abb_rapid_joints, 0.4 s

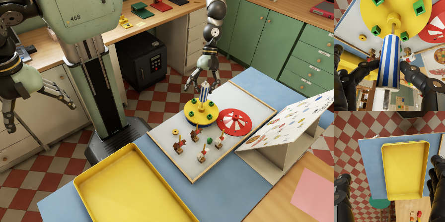R joints 145 54 -129 124 -80 29 62, 425 -297 397, 0 0 -100, 0 100 0, 126, tips 0 -75 145, 23 74 147, 0 74 147, -23 74 147. L joints 89 79 -111 120 -38 -4 -9, 488 281 181, 35 -41 -84, 71 71 -5, 30, tips 0 25 145, 23 -80 144, 0 -22 147, -23 -80 144. Torso joints 796. Base. Camera 913 -256 811, -52 40 -76, 62 78 -2
T_ROB_R: MoveAbsJ [145.1,53.7,-128.9,124.4,-80.3,29.2,62.4], vmax, fine, tool0;
T_ROB_R: g_MoveTo 126.1;
T_ROB_R: Set_thumb [0.0,-75.3,145.1];
T_ROB_R: Set_index [23.0,73.7,146.7];
T_ROB_R: Set_middle [0.0,73.7,146.7];
T_ROB_R: Set_ring [-23.0,73.7,146.7];
T_ROB_L: MoveAbsJ [89.4,79.1,-111.5,120.3,-38.2,-4.0,-9.2], vmax, fine, tool0;
T_ROB_L: g_MoveTo 29.5;
T_ROB_L: Set_thumb [0.0,25.0,144.7];
T_ROB_L: Set_index [23.0,-79.5,144.0];
T_ROB_L: Set_middle [0.0,-22.2,146.6];
T_ROB_L: Set_ring [-23.0,-80.0,143.9];
Set_torso [796.0];
Set_base [0.0,0.0,0.0];

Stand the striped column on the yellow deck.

T_ROB_R: Set_index [23.0,73.6,146.8];
T_ROB_R: Set_middle [0.0,73.6,146.8];
T_ROB_R: Set_ring [-23.0,73.6,146.7];
T_ROB_L: MoveAbsJ [83.5,76.5,-113.3,116.6,-31.2,-5.5,-12.8], vmax, fine, tool0;
T_ROB_L: g_MoveTo 14.8;
T_ROB_L: Set_thumb [0.0,18.7,143.0];
T_ROB_L: Set_index [23.0,-79.6,144.0];
T_ROB_L: Set_middle [0.0,-13.0,144.2];
T_ROB_L: Set_ring [-23.0,-80.1,143.9];
Set_base [0.1,0.2,0.0];
